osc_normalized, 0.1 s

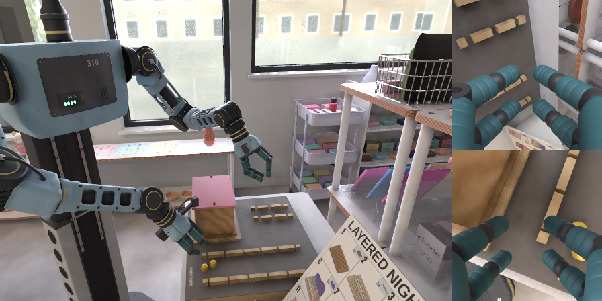R 433 65 73, 26 51 -82, 88 -47 -1, 29, tips 19 -23 131, 19 23 131, -19 23 131, -19 -23 131. L 511 314 202, 55 10 -83, 73 41 54, 11, tips 19 13 131, 19 -14 131, -19 -14 131, -19 14 131. Base. Camera 884 -422 637, -53 75 -39, 82 57 -2

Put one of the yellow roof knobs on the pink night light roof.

[0.004, -0.003, 0.016, -0.001, 0.001, -0.007, 0.47, 0.000, 0.000, 0.000, 0.000, 0.000, 0.000, 0.000, 0.000, 0.000, 0.000, 0.000, 0.000, 0.000, 0.000, 0.000, 0.000, 0.000, 0.000, 0.80, 0.000, 0.000, 0.000, 0.000, 0.000, 0.000, 0.000, 0.000, 0.000, 0.000, 0.000, 0.000, 0.000, 0.000, 0.000]
